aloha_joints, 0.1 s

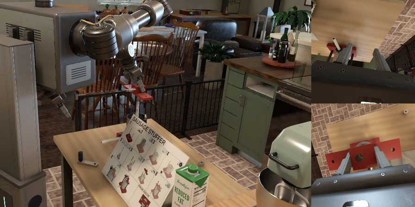R joints 106 -1 -124 108 -70 -13 41, 523 -92 324, 38 -18 -91, -41 -91 1, 56. L joints 44 47 -126 139 49 -70 38, 298 187 175, 43 -25 -87, 50 87 0, 56. Torso joints 927. Base. Camera -752 -1031 852, 78 51 -36, 57 -82 7
[0.773, 0.813, -2.201, 2.420, 0.853, -1.220, 0.658, 0.50, 1.854, -0.016, -2.156, 1.883, -1.219, -0.226, 0.721, 0.51, 0.927, 0.000, 0.000, 0.000]

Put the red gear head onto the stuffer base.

[0.758, 0.816, -2.189, 2.419, 0.860, -1.215, 0.643, 0.50, 1.841, -0.016, -2.161, 1.884, -1.216, -0.241, 0.724, 0.42, 0.928, 0.000, 0.000, 0.000]
